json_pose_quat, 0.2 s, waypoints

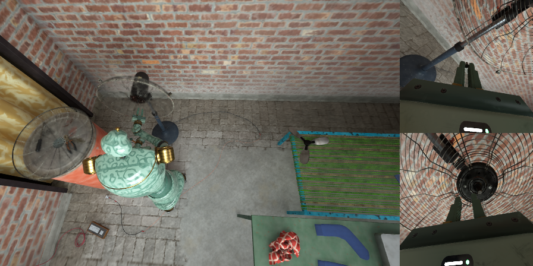R 603 19 998, 99 -16 2, 13 86 49, 24. L 508 83 720, 93 -26 -25, -3 -74 67, 9. Base. Camera -315 -459 2359, 40 -2 -91, -14 -99 -4
{"right": {"position": [0.603, 0.019, 0.998], "rotation": [0.705, 0.230, 0.660, 0.122], "gripper": 0.024}, "left": {"position": [0.508, 0.083, 0.720], "rotation": [0.305, 0.767, 0.192, 0.531], "gripper": 0.009}, "base": [0.000, 0.000, 0.000]}

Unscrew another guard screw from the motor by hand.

{"right": {"position": [0.601, 0.019, 0.999]}, "left": {"position": [0.507, 0.084, 0.721], "gripper": 0.000}, "base": [0.014, 0.000, 0.000]}
